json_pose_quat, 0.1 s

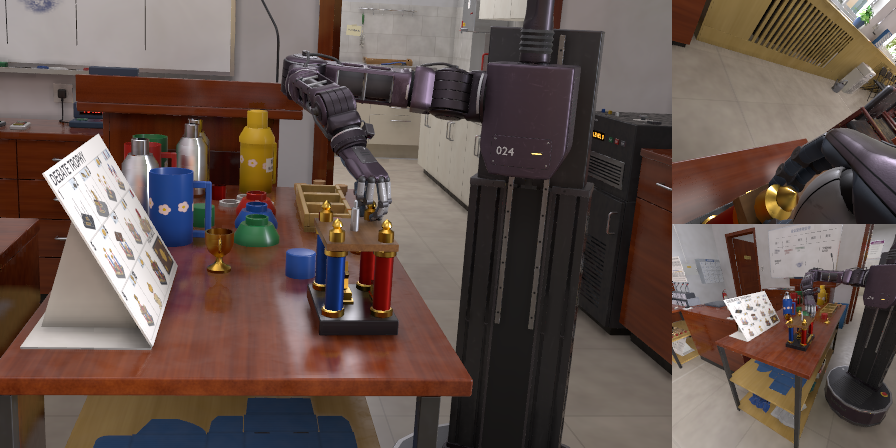R 427 -209 929, -1 -1 -100, 48 88 -1, 17, tips 10 24 104, 20 54 105, 5 53 104, -9 34 52, -17 33 47. Base. Camera 1763 229 1245, -91 -34 -23, -36 93 5
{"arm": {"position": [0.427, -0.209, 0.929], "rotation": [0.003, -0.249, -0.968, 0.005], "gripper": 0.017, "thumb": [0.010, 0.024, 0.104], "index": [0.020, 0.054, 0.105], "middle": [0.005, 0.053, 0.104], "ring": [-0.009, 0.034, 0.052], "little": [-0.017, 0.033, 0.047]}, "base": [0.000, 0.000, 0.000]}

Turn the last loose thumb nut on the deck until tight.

{"arm": {"position": [0.427, -0.207, 0.930], "rotation": [0.000, -0.441, -0.898, 0.002], "gripper": 0.002, "thumb": [0.016, 0.042, 0.098], "index": [0.019, 0.047, 0.103], "middle": [0.005, 0.047, 0.102], "ring": [-0.009, 0.034, 0.051], "little": [-0.018, 0.033, 0.046]}}
